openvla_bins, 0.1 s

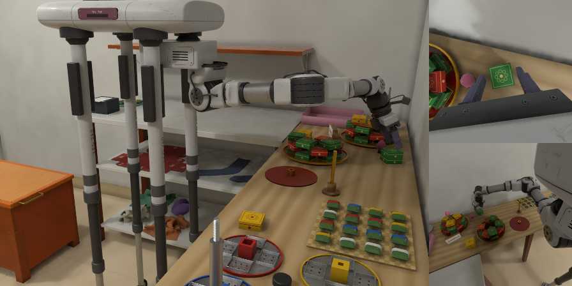R 639 -2 1365, 45 84 29, 5 30 -95, 67. Base. Camera 479, 1 -95 -30

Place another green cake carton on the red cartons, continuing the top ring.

128 130 128 128 128 128 154 128 128 128
